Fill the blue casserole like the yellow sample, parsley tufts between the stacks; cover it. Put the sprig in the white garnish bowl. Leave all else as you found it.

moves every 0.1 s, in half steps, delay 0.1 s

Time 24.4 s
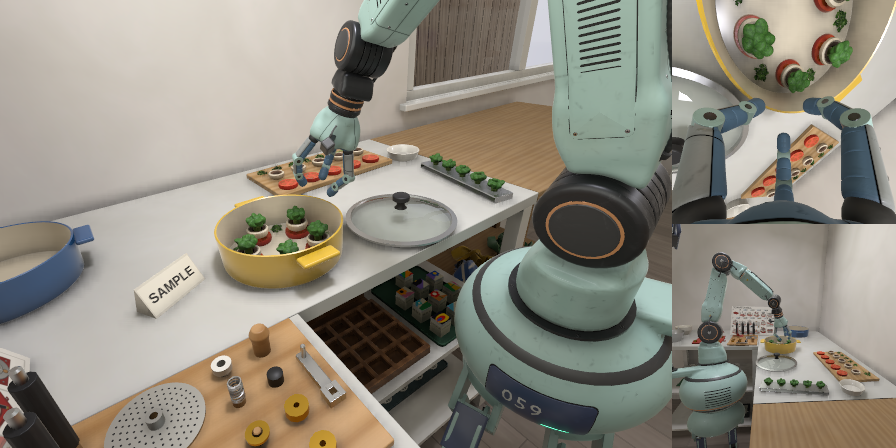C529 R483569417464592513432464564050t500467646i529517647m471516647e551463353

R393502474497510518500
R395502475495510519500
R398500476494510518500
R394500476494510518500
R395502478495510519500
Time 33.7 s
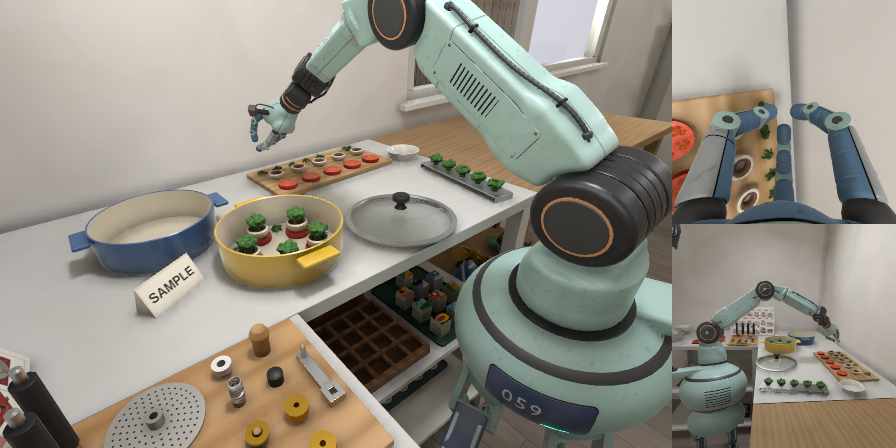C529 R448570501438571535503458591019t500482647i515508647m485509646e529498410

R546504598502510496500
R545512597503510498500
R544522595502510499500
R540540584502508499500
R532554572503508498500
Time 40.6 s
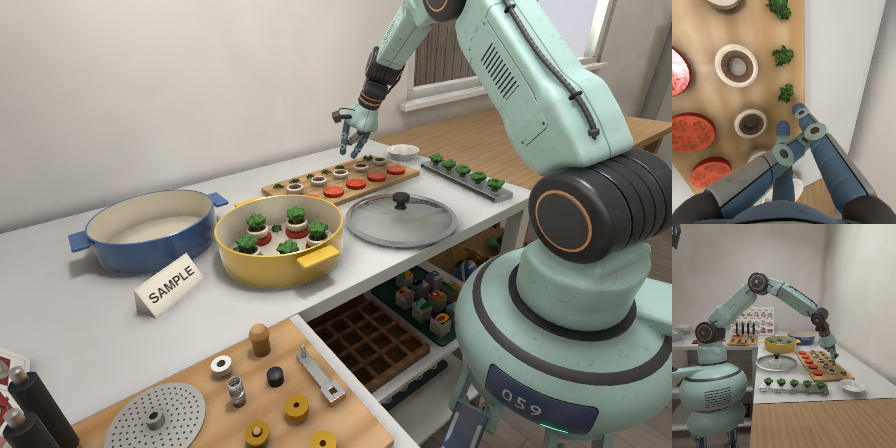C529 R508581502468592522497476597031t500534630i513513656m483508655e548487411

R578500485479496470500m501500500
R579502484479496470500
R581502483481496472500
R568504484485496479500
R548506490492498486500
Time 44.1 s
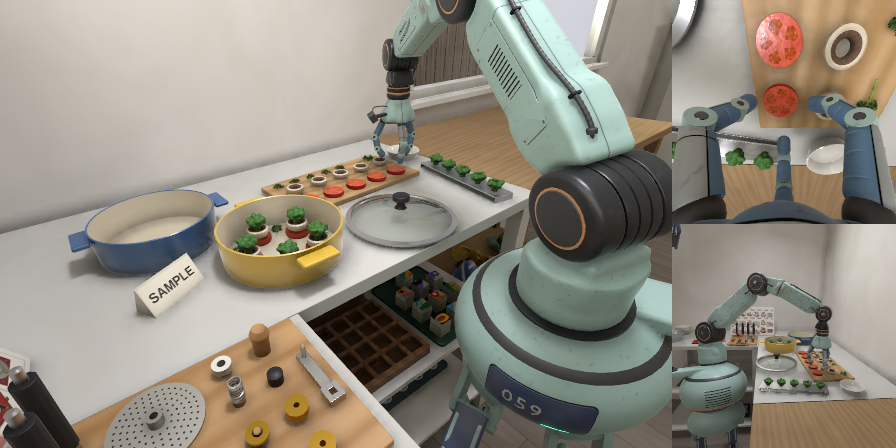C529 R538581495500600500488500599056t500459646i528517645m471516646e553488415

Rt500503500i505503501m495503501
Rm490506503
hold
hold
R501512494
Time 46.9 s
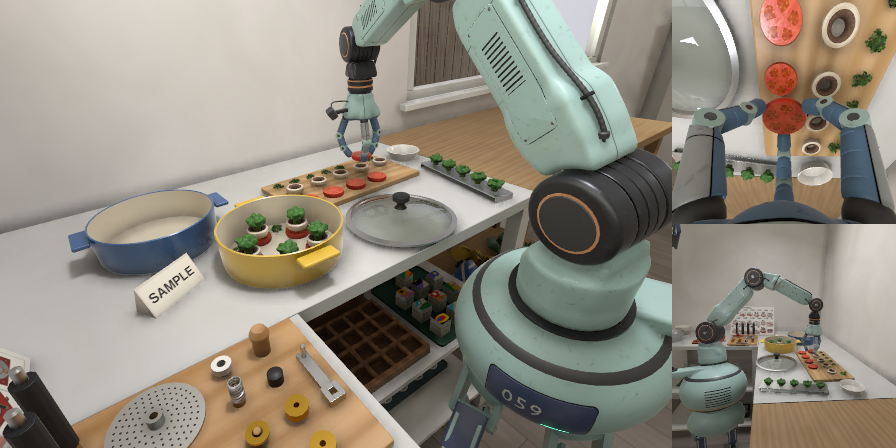C529 R510573475501600500485500599046t500468646i527516646m474515646e541481399

R412500441
R413500443498498501500
R411500442
R413500443500498500500
R415500442498496501500
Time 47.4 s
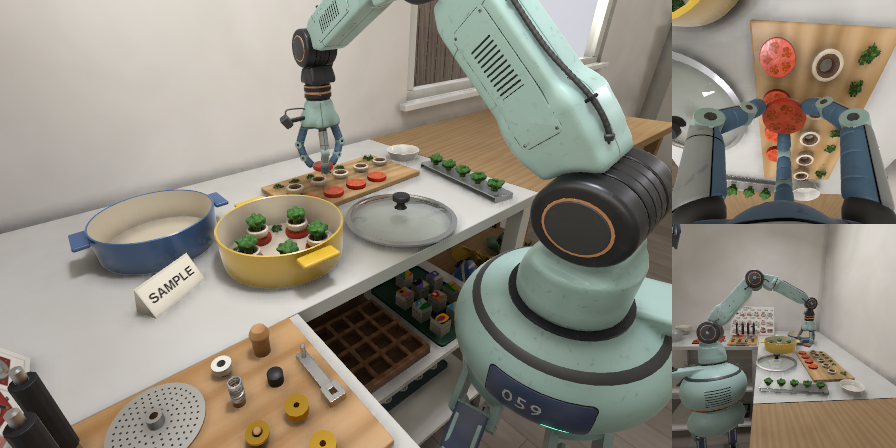C529 R486573458501600500483500599046t500468646i527516646m474515646e531481390

R415500442498496501500m504496498
R412500441
R413500443498498501500
R413500443
R415500442500498500500
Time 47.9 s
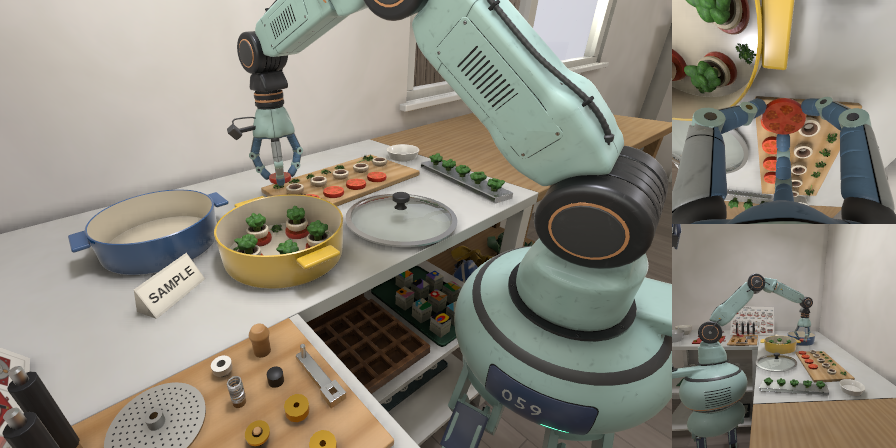C529 R462573442501600499481501598046t500468646i527515646m474514646e521486384

R415500442500496500500
R411500439i495496498m505498499
R412500441499498503500
R413502443
R415502442498498501500
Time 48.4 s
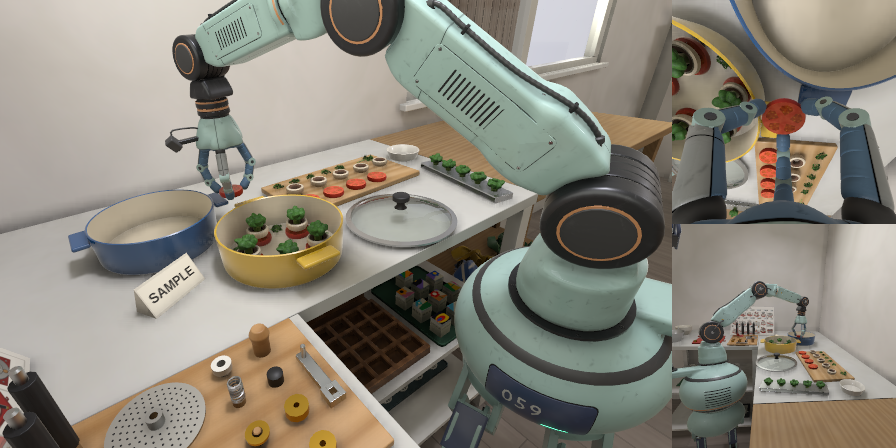C529 R438573425502600499478501598045t500468646i527515646m474514646e510496380

R420502446
R426502452498498501500
R445504463
R465504477
R484502489
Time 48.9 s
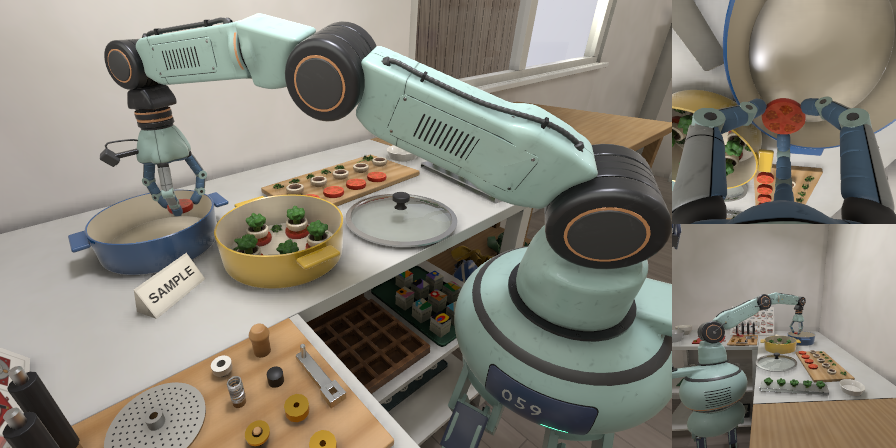C529 R417574410502600499477502597045t500468646i527515646m474514646e496518379

R496502498
hold
hold
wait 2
R500500500
hold
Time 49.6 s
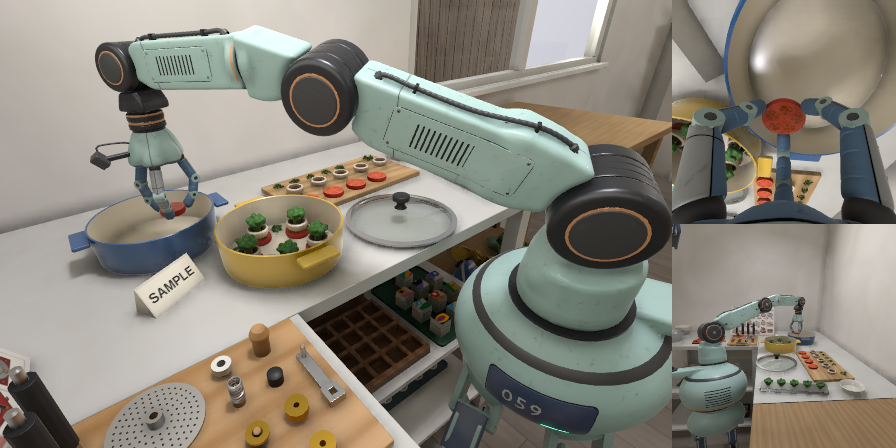C529 R416574410501600498477502597045t500468646i527515646m474514646e496518379

hold
R501510502498496497500
R502522503494492494500
R502544503491490496500
R504560502491488496500
R504560502492492495500
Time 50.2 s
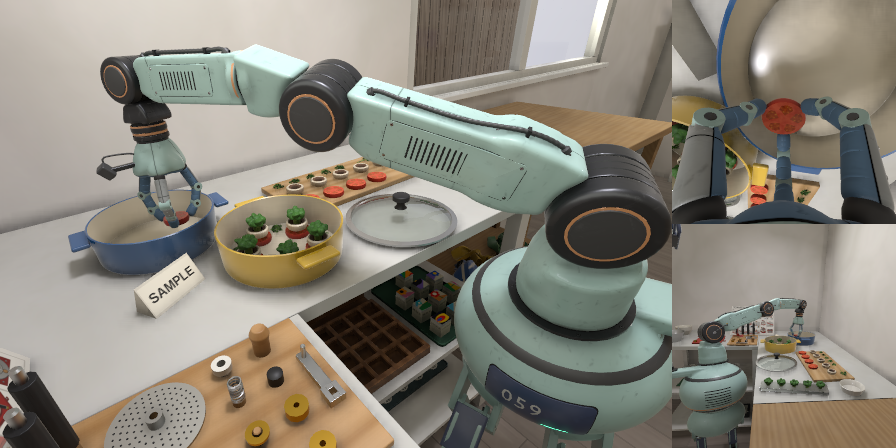C529 R417581410504600494471507595045t500468646i527515646m474514646e494524381

R501554502
R500540500
R502522499t500503500i496497499m503498499
R500512500t500501500i499499500m501499500
Rt500499500i501501500m499501500
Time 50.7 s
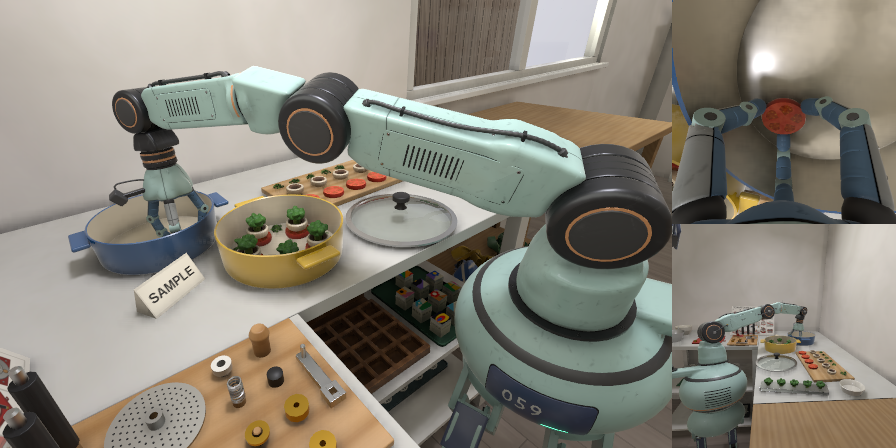C529 R417592410507599491469510595046t500468646i527515646m474514646e493529382

Rt500497500i503502500m497502500
R500500500t500496500i503502500m497502500
Rt500498500i503502500m496502500
Rt500499500m497502500
R500496500t500499500
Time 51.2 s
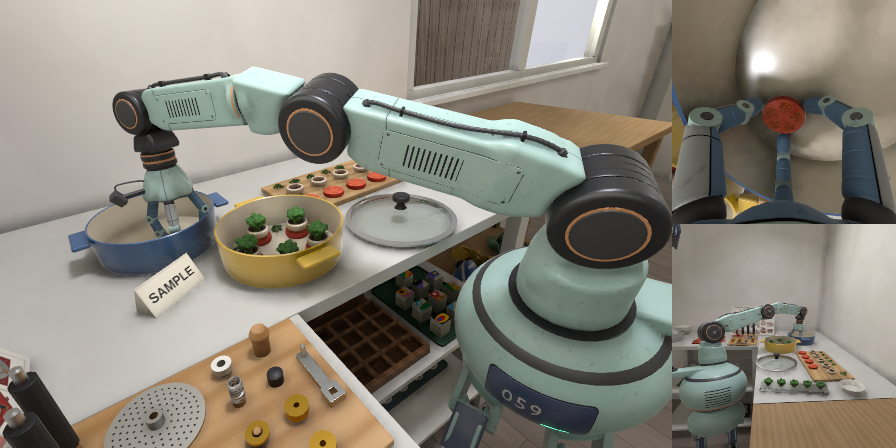C529 R417593410506599491469510595054t500464646i530517646m470517646e493529382

R498476501501500502500i501501500
R498452501503500505500m499501500
R507428507504496507500
R522414517504492507500t500498500i502501500m498501500
R549424534501488502500
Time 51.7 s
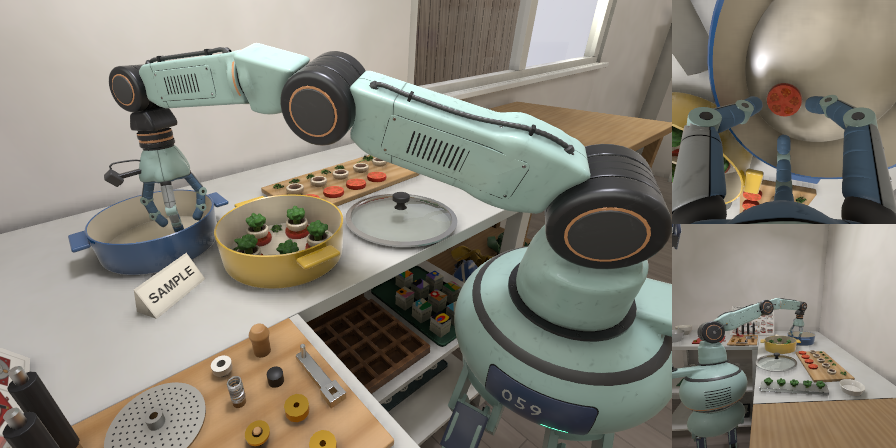C529 R418581412503600494467507594057t500464646i532518646m468518646e495522381

R573450547499486494500m499501500
R585474554500486496500
R590492555502484499500
R594498555503484501500
R593500556504484502500
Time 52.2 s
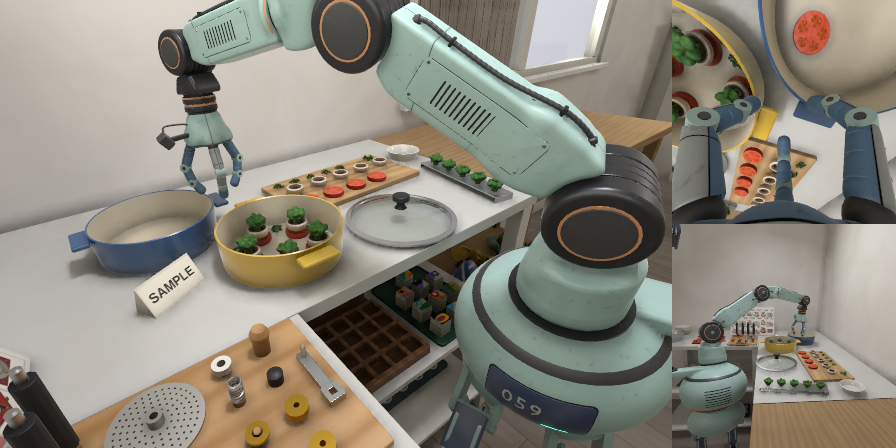C529 R442571427504600495453506588060t500462646i533519646m467519646e511496382

R591500557504484502500
R593500556504484502500
R592504554504484502500
R591512552504486500500
R586522553504488500500
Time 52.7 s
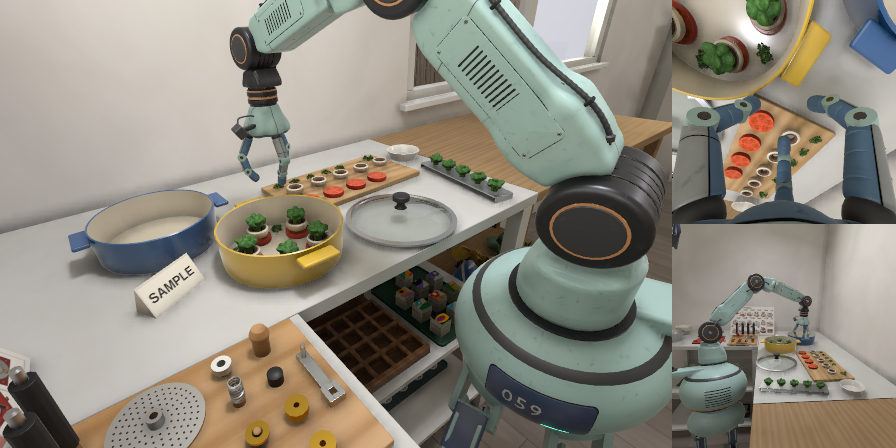C529 R467572442501600499440502580060t500462646i533519646m467519646e524483384

R575532546503490501500
R551536530502492499500
R526534515502494499500
R508522505
R501508502
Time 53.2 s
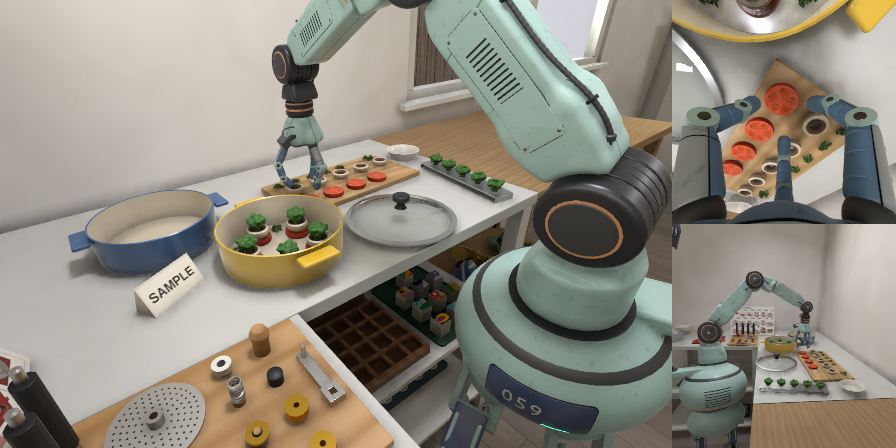C529 R479580450501600500434501576060t500462646i533519646m467519646e528482387

R500502500
hold
hold
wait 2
R502512499
R503526498499502503500
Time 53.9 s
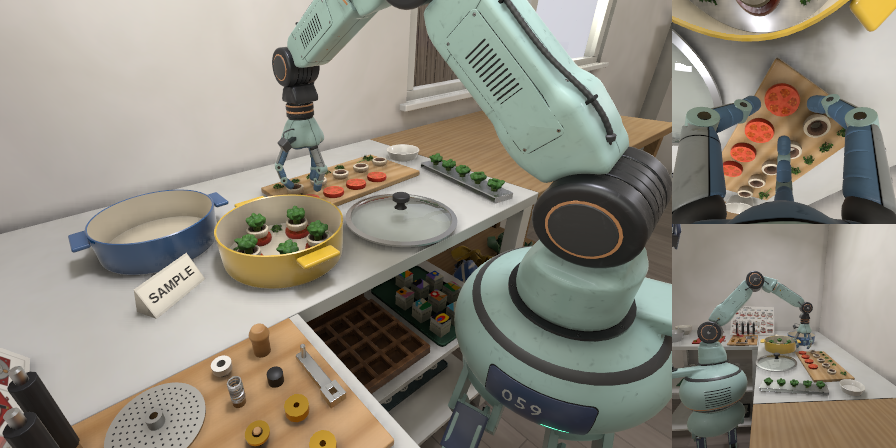C529 R479581450501600500435500576060t500462646i533519646m467519646e527482387

R502538496
R502542499t500505500i496498500m504498500
R502532499
R502520499i496498500m504498500
R500512500t500504500i496498500m504498500
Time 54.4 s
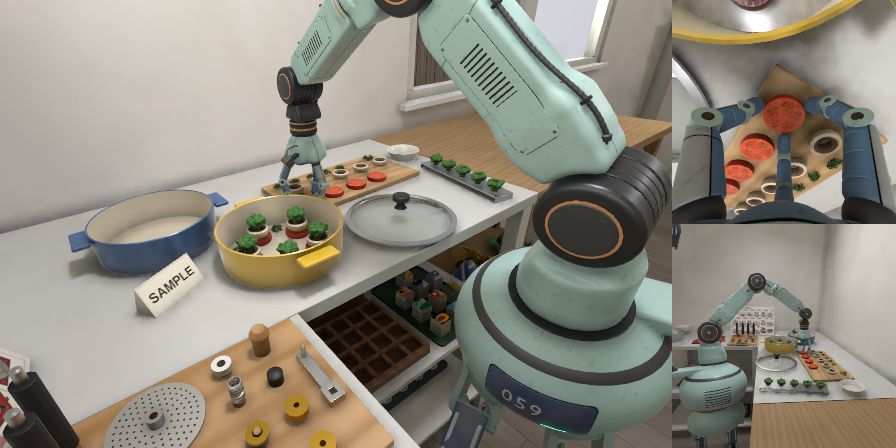C529 R480590449500600500435500576053t500466646i530517646m470518646e526485389

R498506501t500504500i496498500m504498500
Rt500499500i499500500m504498500
Rt500501500i498499500m502499500
Rt500505499i494497498m506497498
Rt500506499i493496498m507497498
R499500498t500507498i493496498m507496498
R497482499500498500500
R491458496503494501500
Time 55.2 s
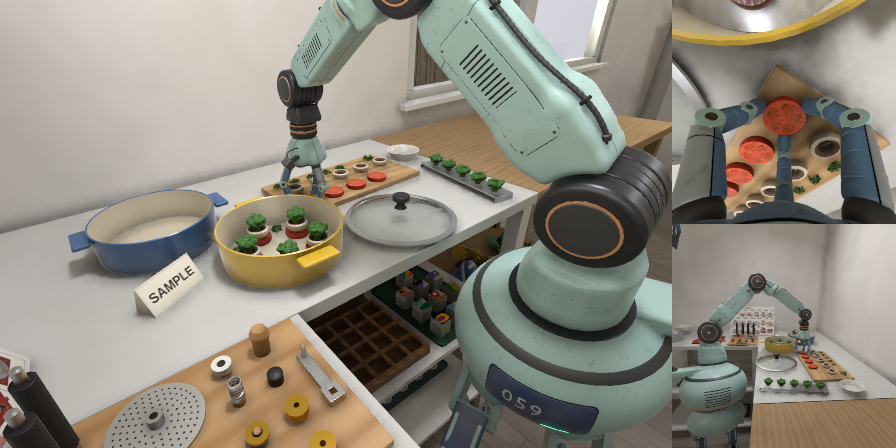C529 R480590449500600500435500576047t500468646i528516646m473516646e525485389

R469438488506488501500t500505499
R444430478507484500500
R419442472509480499500
R405464467512476500500
R398482464512474500500
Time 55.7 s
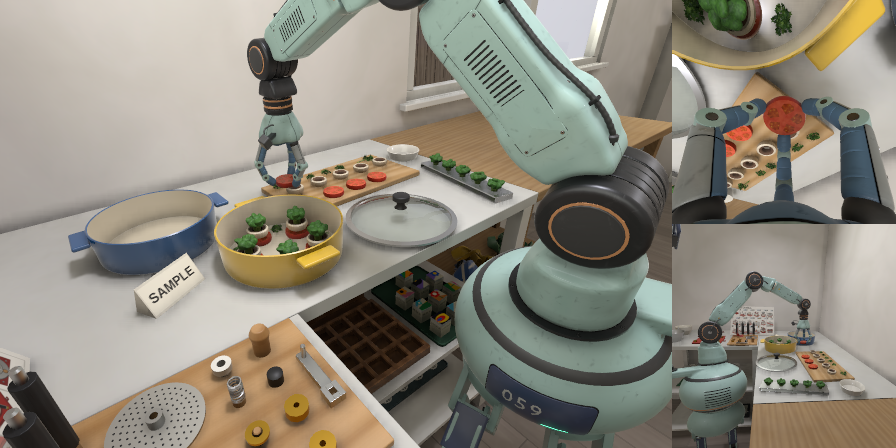C529 R465575444499600506425495566047t500469646i527516646m473516646e524483383

R397492462512474500500
R395498463512474500500
R395500463512474500500
R397502462511474498500
R397502462511476498500
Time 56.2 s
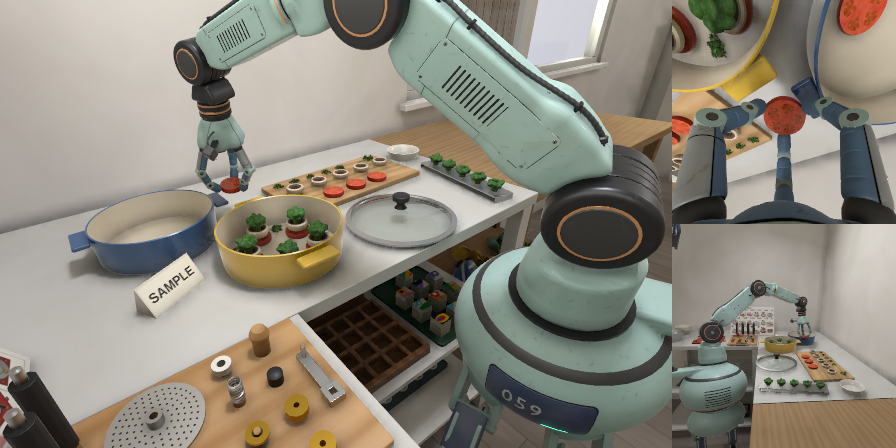C529 R434573433498598518410490542046t500469646i527515646m473516646e509496378

R398502464511478498500
R406502469509482499500
R432504476507488500500
R458504486503494501500
R480502494
